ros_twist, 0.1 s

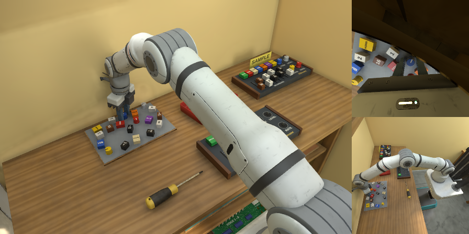R 791 35 876, 9 6 -99, 52 -85 0, 30. Base. Camera 3 267 1541, 65 -38 -66, -55 -83 -6

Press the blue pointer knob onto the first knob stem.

twist: {linear: {x: 0.005, y: -0.006, z: -0.001}, angular: {x: 0.00, y: 0.00, z: 0.00}}
gripper: {position: 0.000}
cmd_vel: {linear: {x: 0.000, y: 0.000}, angular: {z: 0.00}}
